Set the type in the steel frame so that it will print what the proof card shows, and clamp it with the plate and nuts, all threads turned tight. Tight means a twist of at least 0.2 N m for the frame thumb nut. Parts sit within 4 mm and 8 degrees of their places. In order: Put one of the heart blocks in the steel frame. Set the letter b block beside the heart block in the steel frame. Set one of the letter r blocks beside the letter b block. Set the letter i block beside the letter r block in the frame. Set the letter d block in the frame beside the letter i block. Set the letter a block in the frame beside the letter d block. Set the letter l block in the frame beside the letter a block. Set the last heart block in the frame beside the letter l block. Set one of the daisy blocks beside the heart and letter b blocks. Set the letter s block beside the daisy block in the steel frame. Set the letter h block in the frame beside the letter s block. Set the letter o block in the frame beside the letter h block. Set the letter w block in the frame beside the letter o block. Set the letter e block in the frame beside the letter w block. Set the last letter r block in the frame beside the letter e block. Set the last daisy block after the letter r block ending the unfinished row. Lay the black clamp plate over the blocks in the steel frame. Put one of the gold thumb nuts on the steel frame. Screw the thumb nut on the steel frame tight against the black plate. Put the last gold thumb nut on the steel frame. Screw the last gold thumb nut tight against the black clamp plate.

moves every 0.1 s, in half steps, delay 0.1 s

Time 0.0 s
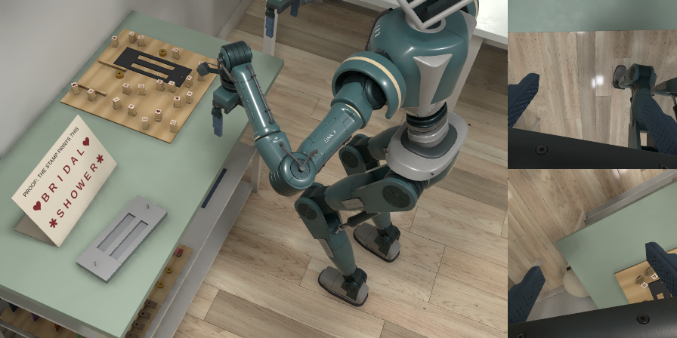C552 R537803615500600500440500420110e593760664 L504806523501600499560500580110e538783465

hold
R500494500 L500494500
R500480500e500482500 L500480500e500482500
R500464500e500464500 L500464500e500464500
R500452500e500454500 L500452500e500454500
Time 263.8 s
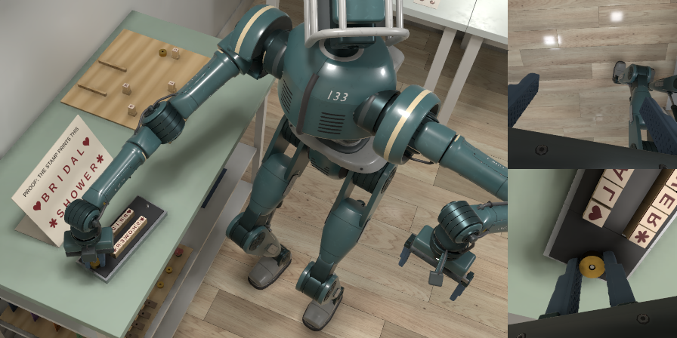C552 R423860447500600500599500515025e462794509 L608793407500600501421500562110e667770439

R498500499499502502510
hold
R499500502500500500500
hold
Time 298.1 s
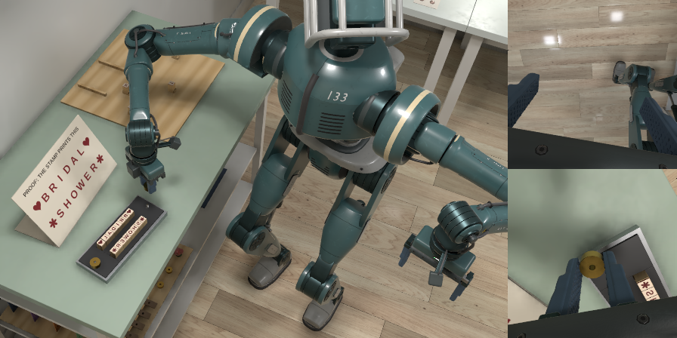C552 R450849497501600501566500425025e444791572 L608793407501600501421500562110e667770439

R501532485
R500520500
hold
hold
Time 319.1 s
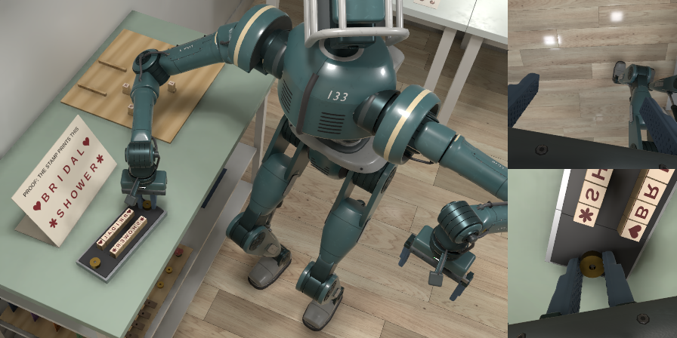C552 R449859491500600500401500512023e449804567 L608793407501600501421500562110e667770439

R498498499499618502500
R498498499499618502511
R498498499499588502500
R502500501499542502500
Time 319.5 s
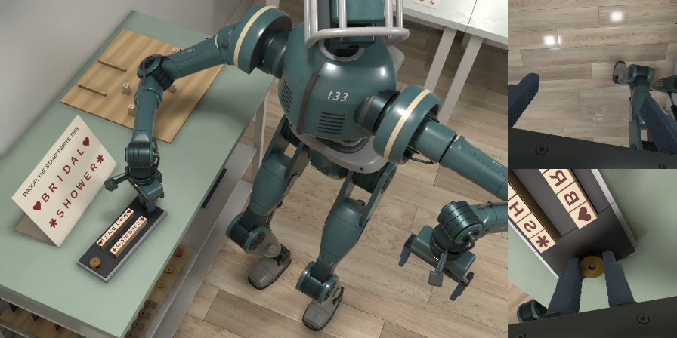C552 R449859491500600500445500584027e451808566 L608793407501600501421500562110e667770439

hold
R500500500500500500500
R500500500500470500500
R500500500500422500500
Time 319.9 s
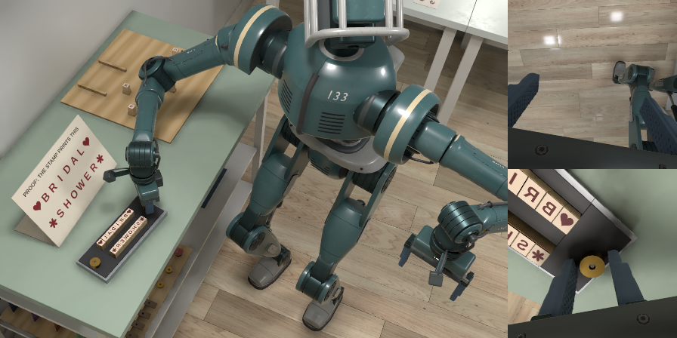C552 R449859491500600500462500592034e452809566 L608793407501600501421500562110e667770439

R500500500500390500500
R500502500503382499500
R500500500503382499500
R500500500500382500500
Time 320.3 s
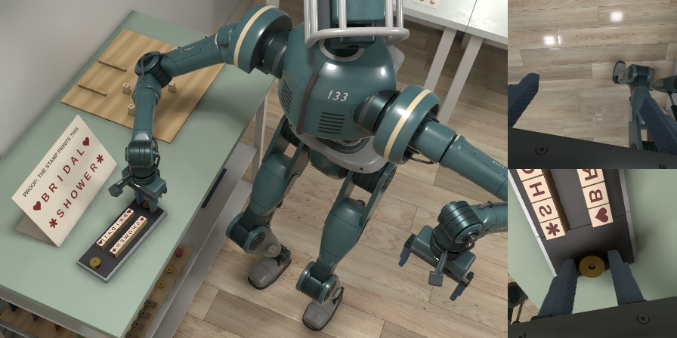C552 R449859491500600500412500547034e449805567 L608793407501600501421500562110e667770439

R502500501500382500500
R502500501500382500500
R500500500501382498500
R499500502501382498500
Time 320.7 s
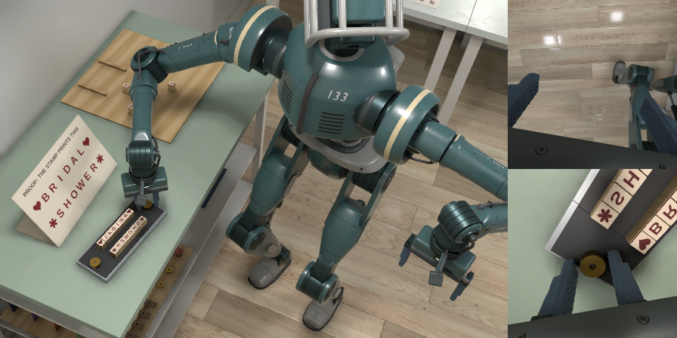C552 R449859491500600500407499462034e447801567 L608793407501600501421500562110e667770439

R500500500500382500500
R500500500500382500500
R500500500500380500500
R500500500500380500500
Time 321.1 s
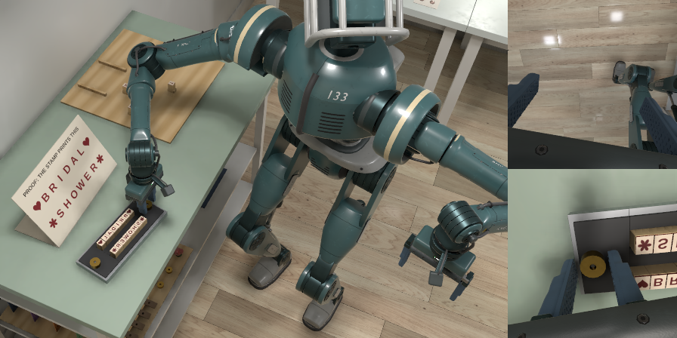C552 R449859491500600500469500405034e445797567 L608793407501600501421500562110e667770439

R500500500500380500500
R500500500502382501478
R500500500502412501500
R500500500501458498500
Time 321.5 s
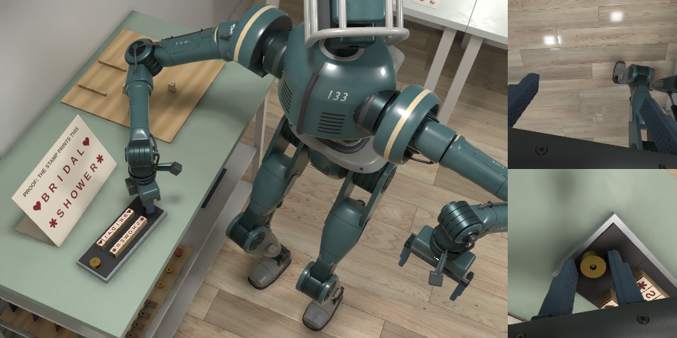C552 R449859491500600500553500415034e444794566 L608793407501600501421500562110e667770439

hold
R500500500500500500500
hold
hold
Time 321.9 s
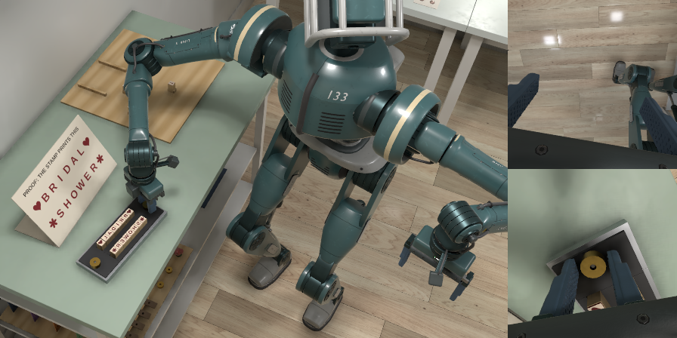C552 R449859491501600500568500427028e444794566 L608793407501600501421500562110e667770439

hold
hold
R499500502500530500500
R499500502500578500500
